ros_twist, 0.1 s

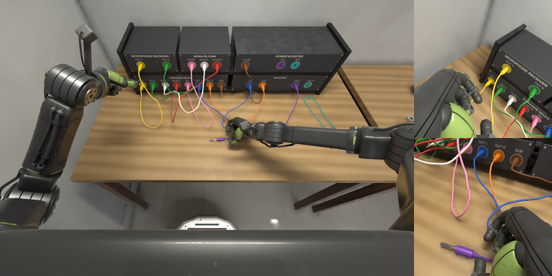R 480 -83 24, -7 52 -85, 99 13 0, 15, tips 17 26 106, 17 68 108, 6 44 74, -10 41 66, -22 39 60. L 526 238 268, 54 -52 -66, -56 -81 18, 15, tips 17 -26 107, 17 -68 108, 6 -44 74, -10 -40 66, -21 -39 59. Base. Head 0 58. Camera 92 0 640, 52 0 -85, 0 -100 0

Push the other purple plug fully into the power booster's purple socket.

right_twist: {linear: {x: -0.015, y: 0.050, z: -0.028}, angular: {x: 0.00, y: 0.00, z: 0.00}}
right_gripper: {position: 0.015}
right_thumb: {thumb_x: 0.000, thumb_y: 0.000, thumb_z: 0.000}
right_index: {index_x: 0.000, index_y: 0.000, index_z: 0.000}
right_middle: {middle_x: 0.000, middle_y: 0.000, middle_z: 0.000}
right_ring: {ring_x: 0.000, ring_y: 0.000, ring_z: 0.000}
right_little: {little_x: 0.000, little_y: 0.000, little_z: 0.000}
left_twist: {linear: {x: 0.000, y: 0.000, z: 0.000}, angular: {x: 0.00, y: 0.00, z: 0.00}}
left_gripper: {position: 0.015}
left_thumb: {thumb_x: 0.000, thumb_y: 0.000, thumb_z: 0.000}
left_index: {index_x: 0.000, index_y: 0.000, index_z: 0.000}
left_middle: {middle_x: 0.000, middle_y: 0.000, middle_z: 0.000}
left_ring: {ring_x: 0.000, ring_y: 0.000, ring_z: 0.000}
left_little: {little_x: 0.000, little_y: 0.000, little_z: 0.000}
cmd_vel: {linear: {x: 0.000, y: 0.000}, angular: {z: 0.00}}
head: {pan: 0.00, tilt: 0.00}
